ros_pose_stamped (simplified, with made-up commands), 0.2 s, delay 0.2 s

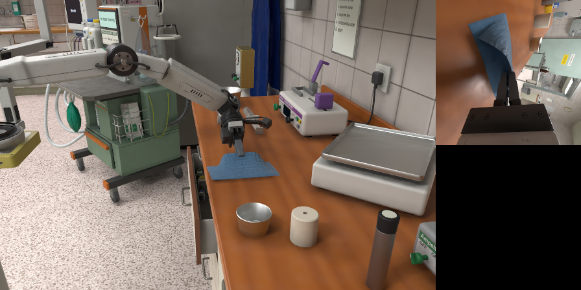R 707 42 934, 7 -88 -47, 3 -47 88, 2. Camera 567 -825 1337, 8 92 -39, 100 -10 -2
pose: {position: {x: 0.7067, y: 0.0418, z: 0.9342}, orientation: {x: 0.857, y: 0.032, z: 0.021, w: 0.514}}
gripper: {position: 0.0019}

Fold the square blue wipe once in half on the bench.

pose: {position: {x: 0.7074, y: 0.0332, z: 0.9369}, orientation: {x: 0.857, y: 0.032, z: 0.020, w: 0.514}}
gripper: {position: 0.0319}
